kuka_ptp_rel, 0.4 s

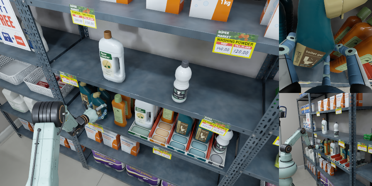R joints -28 48 105 43 -60 71, 657 198 114, 96 -15 -24, -15 -99 2, 73, tips 0 -84 143, 18 16 147, -19 16 148. Torso joints 313. Base. Camera -39 -378 1071, 66 30 -69, 41 -91 0

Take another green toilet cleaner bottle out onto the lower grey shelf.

PTP_REL {A1 -0.01, A2 0.25, A3 -0.19, A4 0.23, A5 0.28, A6 -0.03}
GRIP(57.7)
